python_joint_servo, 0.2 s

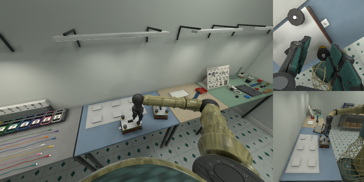R joints 58 54 107 126 70 93 121, 571 -187 136, 0 0 -100, -79 -61 0, 43. Torso joints 722. Base. Camera 131 -28 831, 73 -25 -64, -32 -95 0
arm.servo_j([1.015, 0.937, 1.876, 2.191, 1.222, 1.629, 2.111])
arm.gripper.move(0.043)
torso.move(0.722)
base.move(0.000, 0.000, 0.000)

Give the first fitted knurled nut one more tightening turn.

arm.servo_j([1.048, 0.931, 1.848, 2.162, 1.235, 1.612, 1.766])
